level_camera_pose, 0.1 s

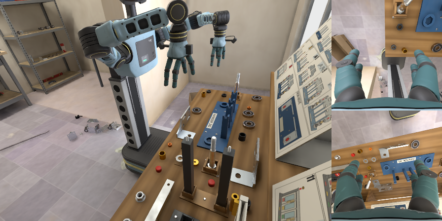R 30 265 631, 0 100 0, 61 0 80, 112, tips 19 -66 131, 19 66 131, -19 66 131, -19 -66 131. L 274 344 1014, 0 100 1, -46 0 -89, 112, tips 19 66 131, 19 -66 131, -19 -66 131, -19 66 131. Base. Camera 543, -5 55 83, 100 10 0
R508566408500600500561500580112t500500500i500500500m500500500r500500500 L568586504500600501454500411112t500500500i500500500m500500500r500500500 B500500500

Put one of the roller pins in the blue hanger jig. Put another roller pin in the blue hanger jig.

B543475501
